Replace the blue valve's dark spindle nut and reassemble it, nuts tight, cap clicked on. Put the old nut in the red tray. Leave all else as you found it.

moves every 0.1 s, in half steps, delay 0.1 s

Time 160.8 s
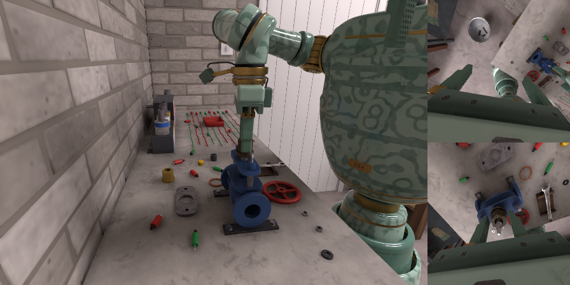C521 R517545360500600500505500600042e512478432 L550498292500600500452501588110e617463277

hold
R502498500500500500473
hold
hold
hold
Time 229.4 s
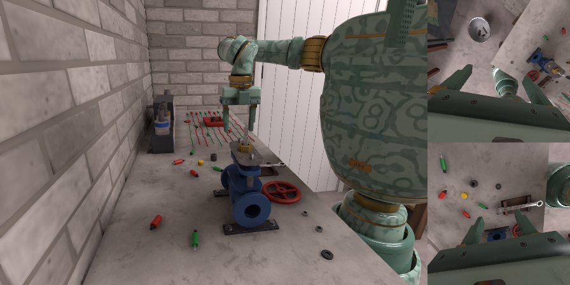C521 R519554415500600500599500516066e519492487 L550498292500600500452500588110e617463277

R502590540
R501582522
R501564510
R503544504
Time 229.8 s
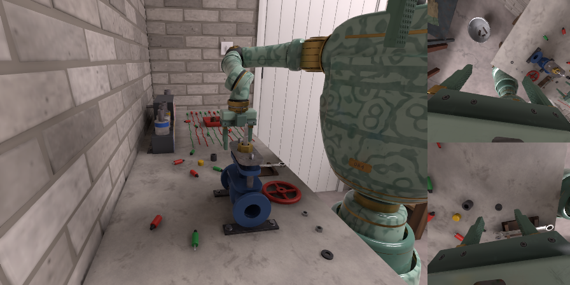C521 R520573424500600500599500516066e523500494 L550498292500600500452500588110e617463277

R502522500
R500508500
hold
hold
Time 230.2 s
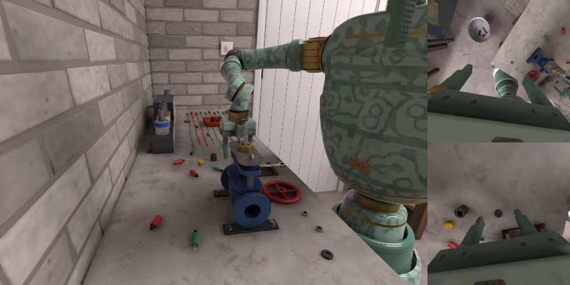C521 R520580425500600500599500516066e523502493 L550498292500600500452501588110e617463277

hold
hold
R500506500500500500466
R500516500
R500520500
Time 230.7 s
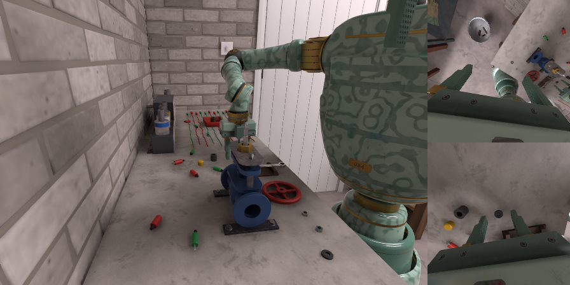C521 R520581425500600500599500516032e523503493 L550498292500600500452501588110e617463277

R500516500
R502508500
hold
hold
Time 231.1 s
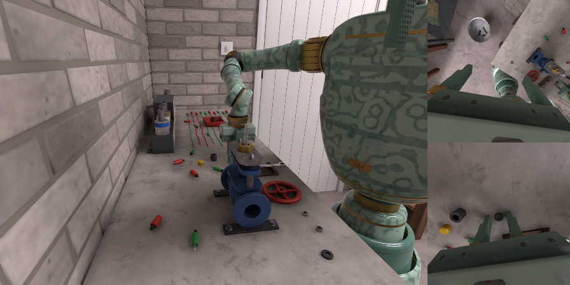C521 R520584425500600500599500516032e522504492 L550498292500600500452501588110e617463277

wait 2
R500500500498500500476
hold
R500498502500500500500
hold
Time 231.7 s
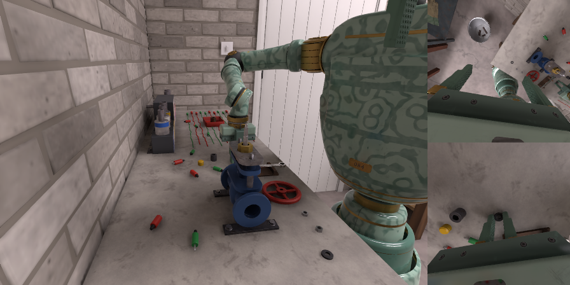C521 R520584425500600500599500516018e523504493 L550498292500600500452501588110e617463277

R502494500
R502484500
R500462500
R500438498
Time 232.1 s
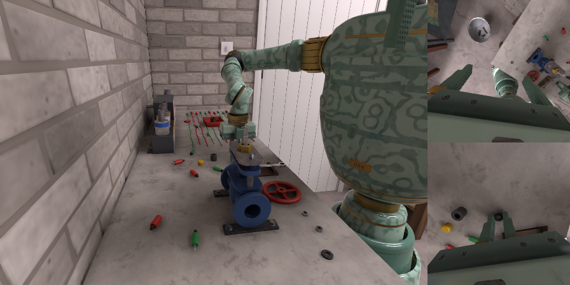C521 R520581425500600500599500516018e523503493 L550498292500600500452501588110e617463277

R501418494
R502404488e498462500
R499396478e490456487
R497396468
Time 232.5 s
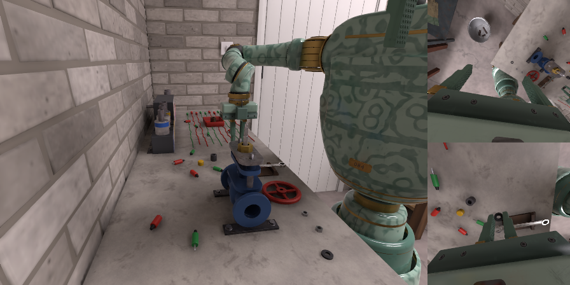C521 R520560422500600499599501516018e523495494 L550498292500600500452501588110e617463277

R497402454
R497410440
R495422426
R493434414
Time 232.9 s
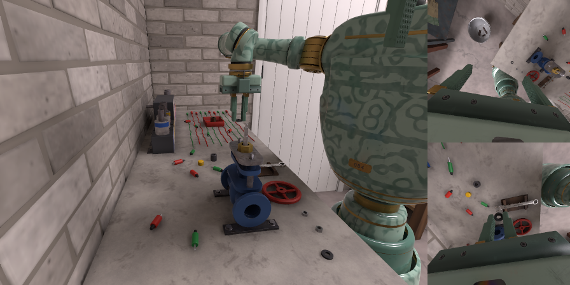C521 R519542411500600500599500516018e518488486 L550497292500600499452501588110e617463277

R492450404
R491466398
R490480396
R490492396
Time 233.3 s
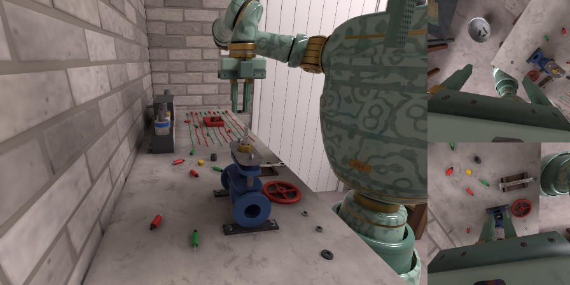C521 R517532387501600500599499516018e511480459 L550498292500600499452501588110e617463277

R490504408
R493516430
R496526458
R498528484
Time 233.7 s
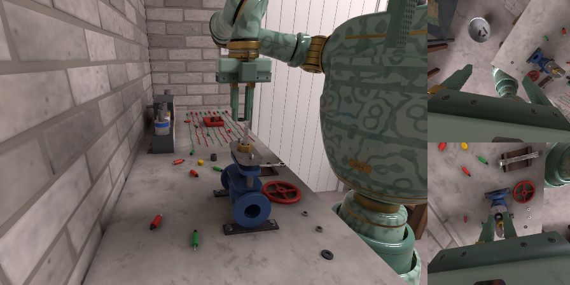C521 R516534372501600500599499516018e510480446 L550498292500600500452501588110e617463277

R500520498
R500510502
hold
hold
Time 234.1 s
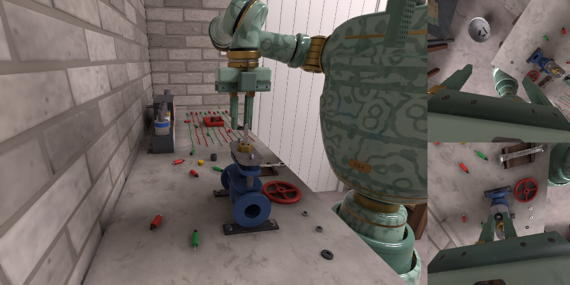C521 R515538371500600500599500516018e509482444 L550498292500600500452501588110e617463277

hold
hold
R500512500
R500526500
R500530500
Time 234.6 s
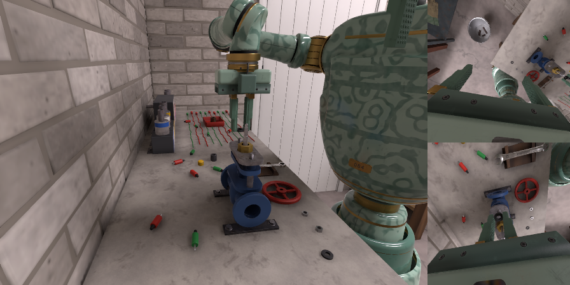C521 R515540371500600500599500516018e509483444 L550498292500600500452500588110e617463277

R502526502
R502514502
hold
R500500500
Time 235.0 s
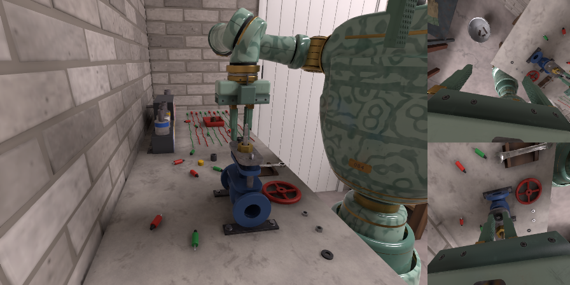C521 R515544371500600500599500516018e509486444 L550498292500600500452500588110e617463277

hold
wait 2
R500506500
R500512500
R500510500
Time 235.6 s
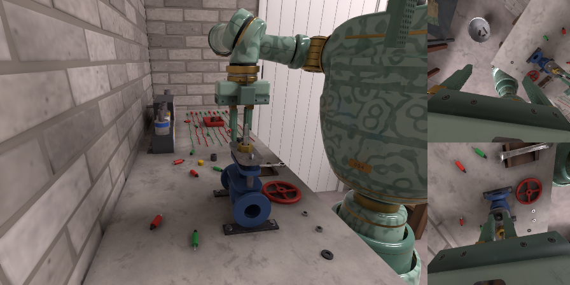C521 R515545371500600500599500516018e509487444 L550498292500600500452500588110e617463277

hold
hold
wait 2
R500502500500500502514
hold
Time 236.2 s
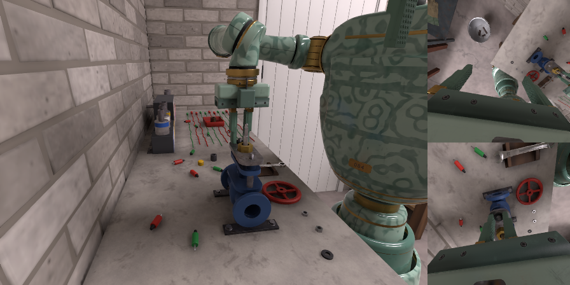C521 R515546371500600500599500516018e509487443 L550498292500600500452501588110e617463277

R502500500500500500500
hold
R502494502
R500484502
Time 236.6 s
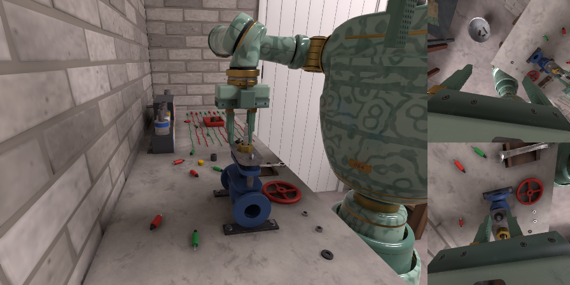C521 R515546371500600500599500516032e509487443 L550498292500600500452501588110e617463277

R502464500500496500500
R508442497500490500500
R521432493500480500500
R536438486500466500500
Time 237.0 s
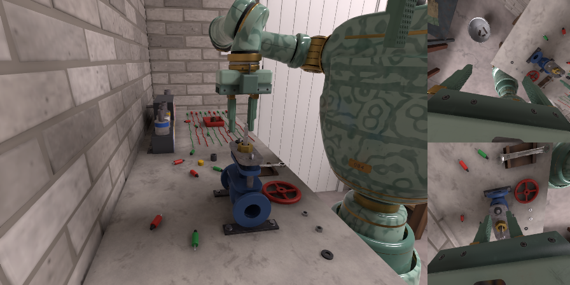C521 R516537371500600500598500521032e509483443 L550498292500600500452501588110e617463277

R555458475502456500500
R576486466502450500500
R585512461500448500500
R589534460500446500500
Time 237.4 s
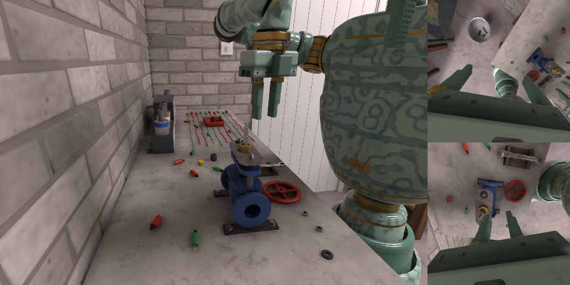C521 R530530365500600500585500553032e512476436 L550498292500600500452501588110e617463277

R581552463500446500500
R568570469500448500500
R555586475500448498500
R542596482500446498500
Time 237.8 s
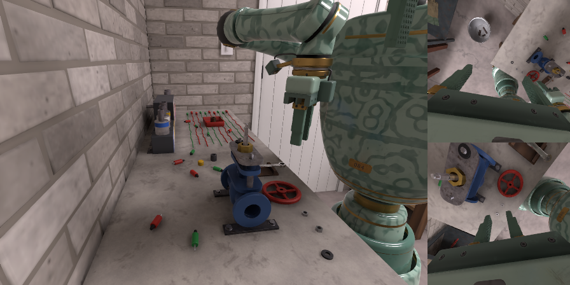C521 R547546357500600501553500585032e514483420 L550498292500600500452501588110e617463277

R528600488500448500500
R519604493500452500500
R512598496498462500500
R506584497498474500500
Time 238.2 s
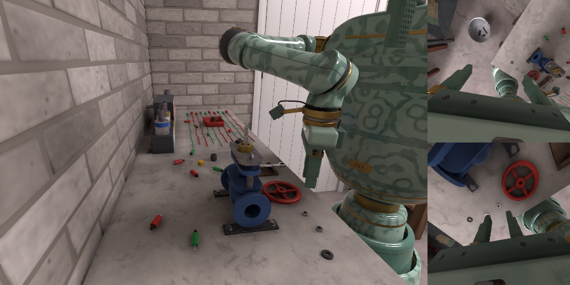C521 R552566355500600501523499597032e515492415 L550498292500600500452501588110e617463277

R504564499500484500500
R502542500
R500522500
R500508500
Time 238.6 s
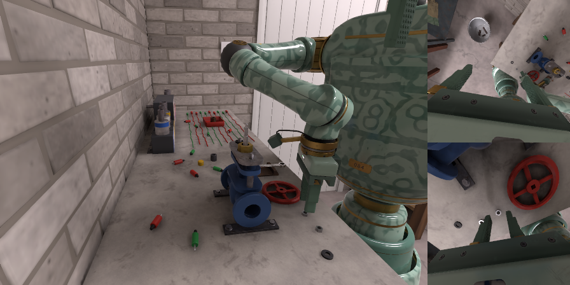C521 R553578354500600501513499599032e516500412 L550498292500600500452501588110e617463277

hold
hold
hold
hold
R500508500500500500491
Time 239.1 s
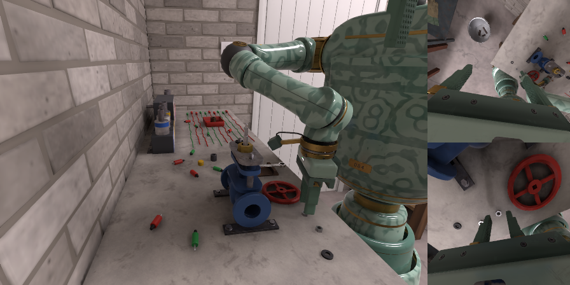C521 R553579354500600500513500599032e516501412 L550498292500600500452500588110e617463277

R500518500500502500500
R500520502
R500516502
R500510500
